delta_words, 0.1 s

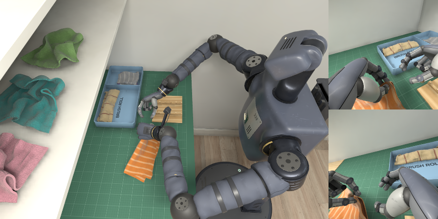R -87 953 730, -13 57 -81, -98 6 20, 35, tips 15 22 124, 24 72 125, 7 72 125, -10 40 66, -21 39 59. L -84 948 649, 0 84 54, 98 9 -15, 0, tips 16 -41 123, 23 -56 125, 6 -56 124, -10 -43 56, -22 -41 50. Base. Camera 1840, 0 78 63, 100 0 0

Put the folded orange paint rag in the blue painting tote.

R right 18 down 5 near 11 tipnear 5 cw 4 tipright 3 open 1t500500500i500500500m500500500r500500499l501500500 L right 0t501493498i499504499m500503499r500500500l500500500 B500500500
